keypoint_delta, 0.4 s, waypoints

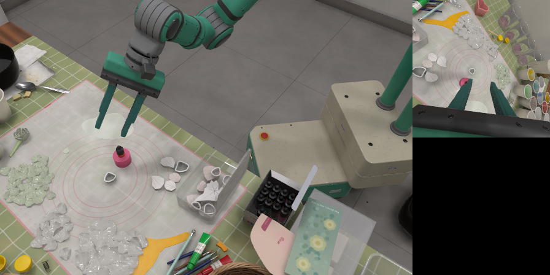R -218 648 534, -45 83 -34, -89 -46 3, 50. Camera 794, 0 79 61, 100 0 0

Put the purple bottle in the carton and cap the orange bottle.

R520492515458474469473453478
